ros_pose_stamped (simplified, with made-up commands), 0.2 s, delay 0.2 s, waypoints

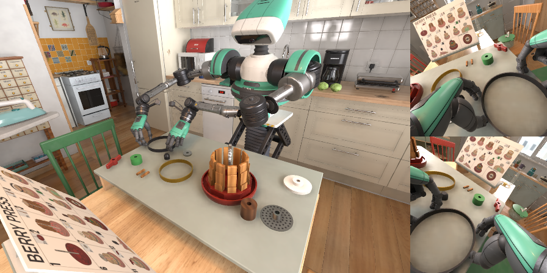R 501 -336 128, -12 23 -97, 90 44 0, 40, tips 14 19 124, 23 74 126, 6 74 125, -10 40 66, -21 39 60. L 440 -194 127, 10 -24 -97, -93 -37 0, 41, tips 13 -18 125, 24 -75 125, 6 -73 126, -10 -40 66, -21 -39 60. Base. Camera 902 507 595, -62 -64 -45, -71 71 -3
right_pose: {position: {x: 0.5012, y: -0.3361, z: 0.1281}, orientation: {x: -0.524, y: -0.842, z: -0.066, w: 0.110}}
right_gripper: {position: 0.0398}
right_thumb: {thumb_x: 0.0139, thumb_y: 0.0191, thumb_z: 0.1241}
right_index: {index_x: 0.0231, index_y: 0.0737, index_z: 0.1256}
right_middle: {middle_x: 0.0061, middle_y: 0.0741, middle_z: 0.1252}
right_ring: {ring_x: -0.0097, ring_y: 0.0401, ring_z: 0.0661}
right_little: {little_x: -0.0213, little_y: 0.0388, little_z: 0.0598}
left_pose: {position: {x: 0.4403, y: -0.1941, z: 0.1274}, orientation: {x: 0.822, y: -0.555, z: 0.107, w: 0.071}}
left_gripper: {position: 0.0408}
left_thumb: {thumb_x: 0.0127, thumb_y: -0.0180, thumb_z: 0.1248}
left_index: {index_x: 0.0237, index_y: -0.0746, index_z: 0.1255}
left_middle: {middle_x: 0.0063, middle_y: -0.0730, middle_z: 0.1255}
left_ring: {ring_x: -0.0097, ring_y: -0.0399, ring_z: 0.0659}
left_little: {little_x: -0.0214, little_y: -0.0388, little_z: 0.0597}
base: {forward: 0.0000, left: 0.0000, turn_left: 0.000}

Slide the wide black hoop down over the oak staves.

right_pose: {position: {x: 0.5010, y: -0.3163, z: 0.1545}, orientation: {x: -0.526, y: -0.841, z: -0.066, w: 0.108}}
right_gripper: {position: 0.0404}
right_thumb: {thumb_x: 0.0169, thumb_y: 0.0187, thumb_z: 0.1241}
right_index: {index_x: 0.0237, index_y: 0.0742, index_z: 0.1252}
right_middle: {middle_x: 0.0066, middle_y: 0.0741, middle_z: 0.1245}
right_ring: {ring_x: -0.0096, ring_y: 0.0401, ring_z: 0.0663}
right_little: {little_x: -0.0215, little_y: 0.0389, little_z: 0.0600}
left_pose: {position: {x: 0.4414, y: -0.1772, z: 0.1504}, orientation: {x: 0.820, y: -0.557, z: 0.105, w: 0.079}}
left_gripper: {position: 0.0393}
left_thumb: {thumb_x: 0.0190, thumb_y: -0.0211, thumb_z: 0.1249}
left_index: {index_x: 0.0234, index_y: -0.0738, index_z: 0.1255}
left_middle: {middle_x: 0.0063, middle_y: -0.0760, middle_z: 0.1263}
left_ring: {ring_x: -0.0097, ring_y: -0.0398, ring_z: 0.0658}
left_little: {little_x: -0.0212, little_y: -0.0388, little_z: 0.0597}
